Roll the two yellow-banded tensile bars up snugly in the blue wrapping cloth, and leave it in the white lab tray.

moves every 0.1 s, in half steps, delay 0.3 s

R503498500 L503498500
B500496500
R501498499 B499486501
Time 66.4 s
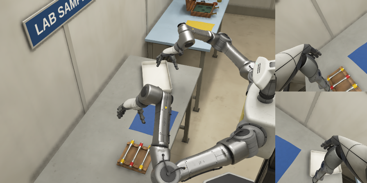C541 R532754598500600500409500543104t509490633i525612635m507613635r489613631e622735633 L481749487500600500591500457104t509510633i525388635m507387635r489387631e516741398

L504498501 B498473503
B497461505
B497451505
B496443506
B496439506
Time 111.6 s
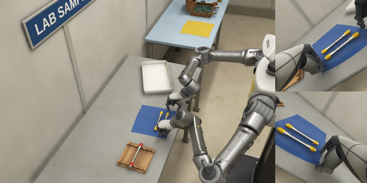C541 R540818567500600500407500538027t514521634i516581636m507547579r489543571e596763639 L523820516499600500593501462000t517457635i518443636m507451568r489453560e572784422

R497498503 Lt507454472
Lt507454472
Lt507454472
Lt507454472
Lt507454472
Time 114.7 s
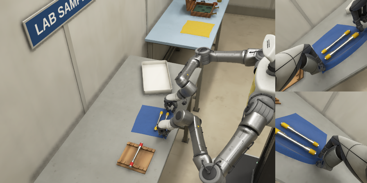C541 R536821569499600500407499538005t516533635i517562636m507547580r489543571e596764639 L523820516499600500593501462000t517457635i518443636m507451568r489453560e572784422

Rt501508499 Lt507454472
Rt501509499 Lt507454472
Rt502510499 Lt507454472
Rt501508498i501495498 Lt507454472
Rt503526490i504477490m500500498r500500498 Lt507454472
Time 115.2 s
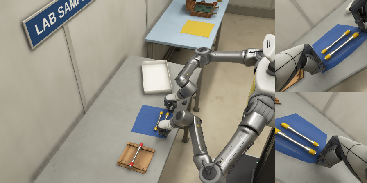C541 R536821569499600500407499538000t516538636i518553635m507547580r489543571e596764639 L523820516499600500593501462000t517457635i518443636m507451568r489453560e572784422

Rt506542478i508463477m500500496r500500497 Lt507454472
Rt508551471i510457469r500500497 Lt507454472i510545470
Rt508550471m500500497r500500497 Lt507454472
R504502501t507550472m500500497r500500497 Lt507454472
R506498500500500500500t507549472m500500497r500500497 Lt507454472
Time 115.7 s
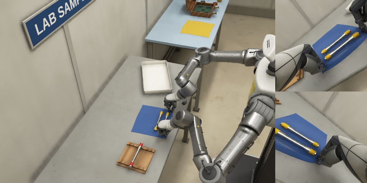C541 R536821569499600500407499538000t516539636i519552634m507547578r489543569e596764639 L523820516499600500593501462000t517457635i518443636m507451568r489453560e572784422

R507496499499500499500t507549472m500500497r500500497 Lt507454472
R511492497t507549472m500500497r500501497 Lt507454472
R518492496t507549472m500500497r500501497 Lt507454472
R523494495t507549472i509461471m500500497e501506499 Lt507454472
R523496495t507549472m500500497r500501498e501506499 Lt507454472
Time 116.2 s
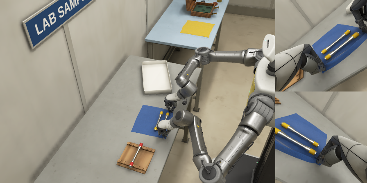C541 R536821568499600500408499538000t517540635i519552635m507547573r489543565e596764639 L523820516499600500593501462000t517457635i518443636m507451568r489453560e572784422

R521498493t507549472m500501498e500506497 Lt507454472
R517498495t507548472m500501498r500501499 Lt507454472
R511498497t507548472m500501499r500502499 Lt507454472
Rt507548472 Lt507454472
Rt507548472 Lt507454472
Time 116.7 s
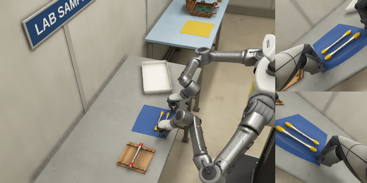C541 R541820567499600500408499538000t517541635i519549634m507548569r489545561e597764639 L523820516499600500593501462000t517457635i518443636m507451568r489453560e572784422

Rt507548472 Lt507454472
Rt507548472 Lt507454472
Rt507548472 Lt507454472
Rt507548472 Lt507454472
Rt507548472 Lt507454472
Rt501503499i499506502m500500501r500499501 Lt507454472
Ri499507502m500499506r500498505 Lt507454472
Rt500502499i499507502m500499508r500497507 Lt507454472
Rt508537481i508466479m500499504r500499504 Lt507454472
Rt510546473i510457469m500500498r500501499 Lt507454472
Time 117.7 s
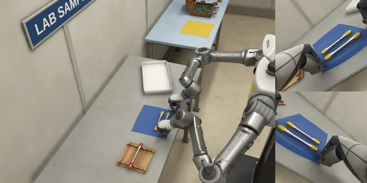C541 R542820566499600500408500538000t517540635i519550634m507549568r489547560e597764639 L523820516499600500593501462000t517457635i518443636m507451568r489453560e572784422

Rt510545473r500501497 Lt507454472
Rm500500497r500501497 Lt507454472
Rt510544474i510460471m500500497r500501498 Lt507454472
R501494501t507534483i507470481m501500500r499500500 Lt507454472
R500490503t500509495i501496496m500499506r500498505 Lt507454472
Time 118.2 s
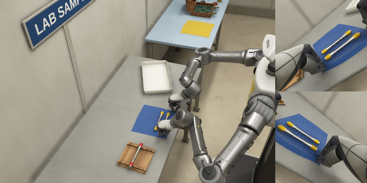C541 R542820566499600500408500538000t517542635i519551634m507547572r489545564e597764639 L523820516499600500593501462000t517457635i518443636m507451568r489453560e572784422

R497490503t498488500i498521502m500501508r500499506 Lt507454472
R494492503t498485500i498520501m499500507r500499506 Lt507454472
R494496503m500500502r500499505 Lt507454472
R496498504500502500500m500500502r500499503 Lt507454472
R496500504m500500502 Lt507454472
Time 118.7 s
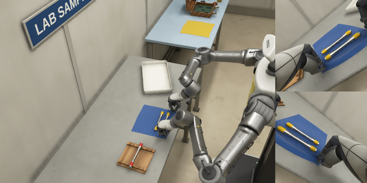C541 R541819567500600500408500538000t517542633i518556634m507547575r489544567e596764639 L523820516499600500593501462000t517457635i518443636m507451568r489453560e572784422

R494500503 Lt507454472
R497504503 Lt507454472
R500510503 Lt507454472
R501512501 Lt507454472
R503510500 Lt507454472
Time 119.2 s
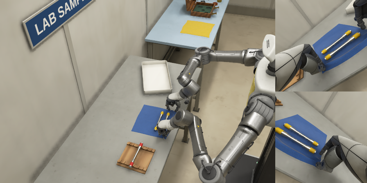C541 R539819567500600500408500539016t515528634i517573635m507547580r489543571e596763639 L523820516499600500593501462000t517457635i518443636m507451568r489453560e572784422

R503508500 Lt507454472
R503506500 Lt507454472
Lt507454472
Lt507454472
Lt507454472
